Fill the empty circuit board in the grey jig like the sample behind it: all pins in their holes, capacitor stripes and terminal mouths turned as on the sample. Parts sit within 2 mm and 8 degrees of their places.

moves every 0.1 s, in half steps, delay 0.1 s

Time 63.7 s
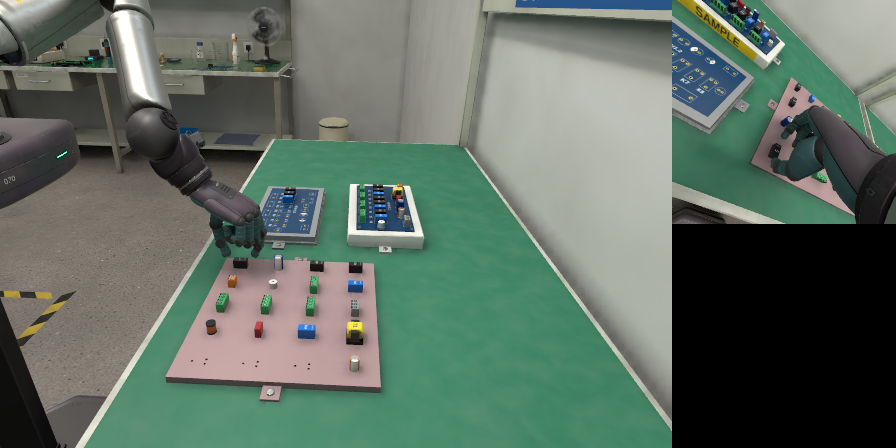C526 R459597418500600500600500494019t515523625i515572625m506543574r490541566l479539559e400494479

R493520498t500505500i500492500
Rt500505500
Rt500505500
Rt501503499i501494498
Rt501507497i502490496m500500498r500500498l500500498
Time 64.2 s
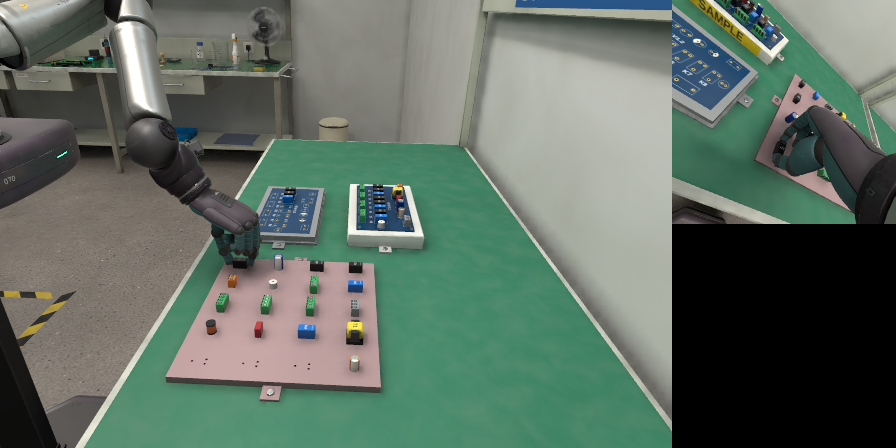C526 R458601418500600500600500495009t515530625i515566627m506543574r490541566l479539559e401498480

Rt501511496i502486496m500500497r500500497
Ri502488497m500500497l501500497
Rm500500497r500500497
Rm500500497r500500497l501501498
R498496499m500500497l500500498
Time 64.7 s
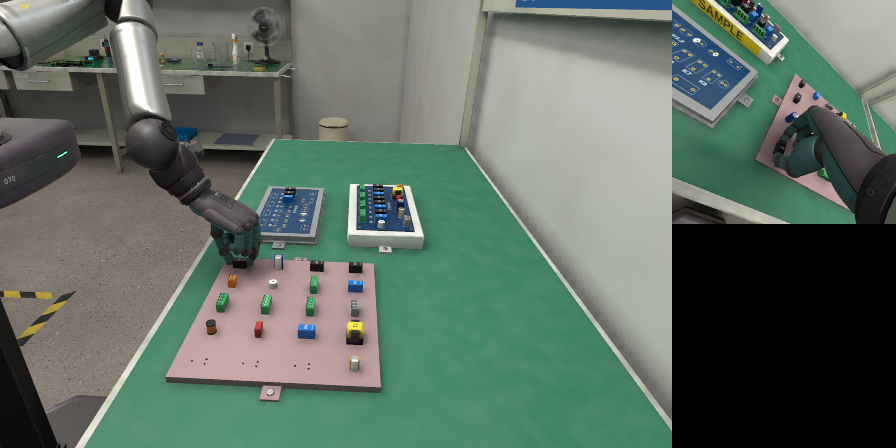C526 R458601418500600500600500495008t515531624i515565626m507543570r490541562l479539556e401498480

R498486499m500500497r500500497l500500498
R498472500
R501456512m500500497r500501497l500501498e479440489
R505444528e464420486
R512448559
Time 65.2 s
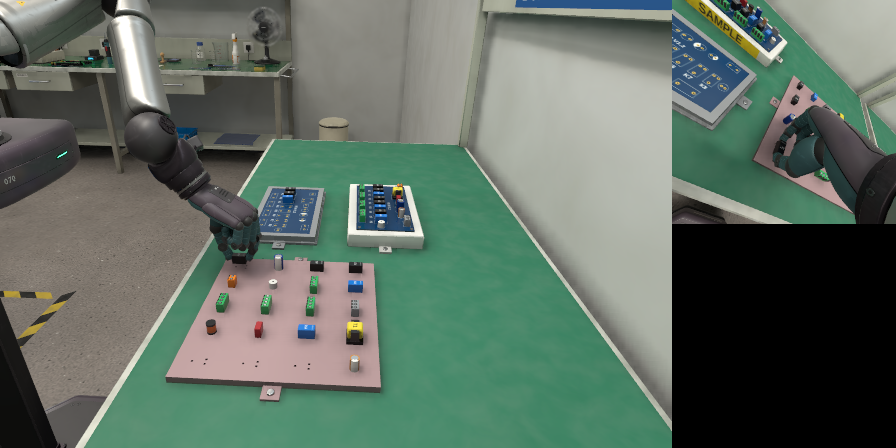C526 R458598418500600500600500495008t515531624i515565626m507543566r490541558l479540553e399495480

R519458588m500501498r499501499l500501498
R526476615
R527488629
R529494637m500501499r500501499
R529496639500502498500
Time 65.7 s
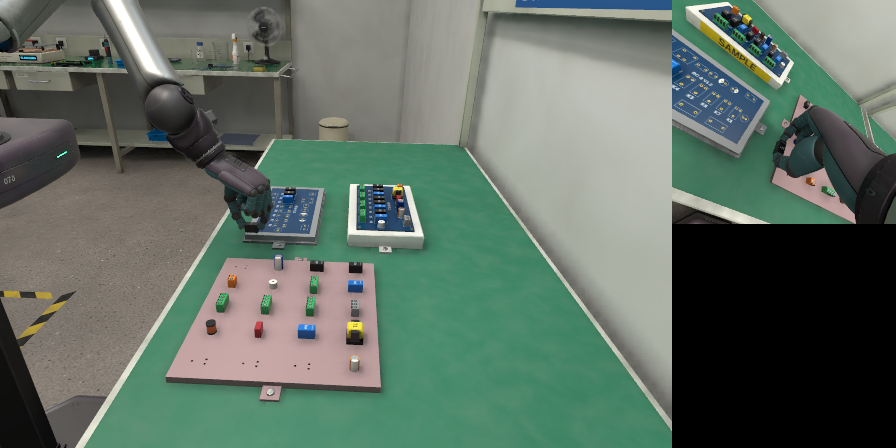C526 R462591435500600500600500495009t515531624i515565626m507544563r490542557l478542551e388480478

R529496639
R529498639
R529496635
R529498629
R525504611e546484468
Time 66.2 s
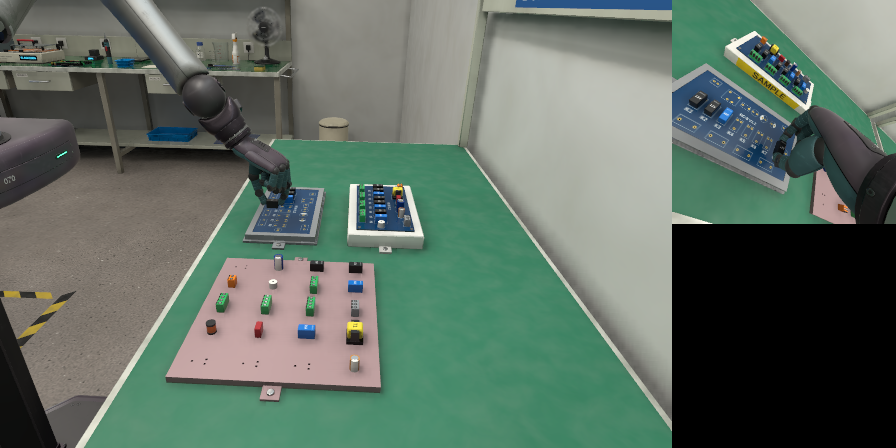C526 R468591463500600499600500494009t515531624i515565626m507545562r490543556l478542551e385471473

R520514590e536506489
R510526557e521524509
R505532530
R500528508
R499520502502500500500
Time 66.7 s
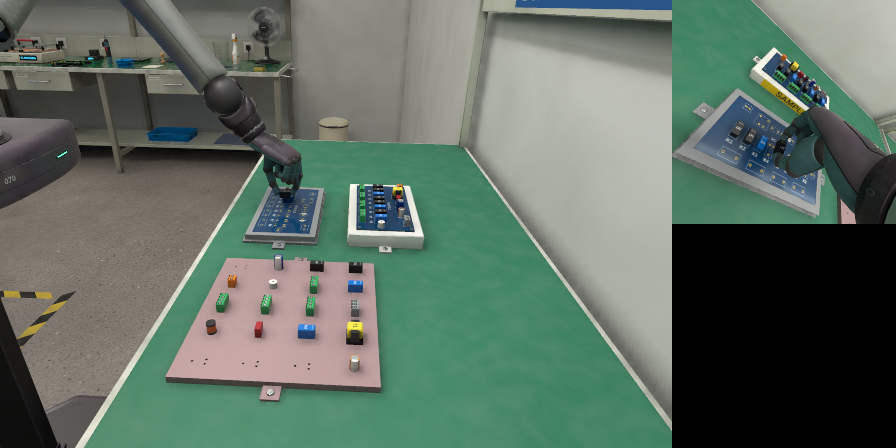C526 R472594479500600499600499494009t515531624i515565626m507545562r490543556l478542551e392471470

R498512499
hold
R500504498
hold
hold
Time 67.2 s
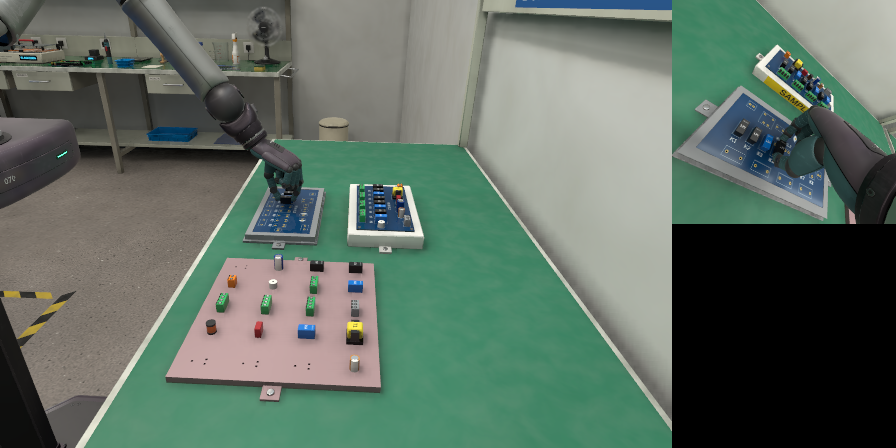C526 R472597480501600500600499494009t515531624i515565626m507545562r490543556l478542551e392475473

R498498499
hold
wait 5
R499500496500502500500t502510497i501488496
R499502496
R499504496
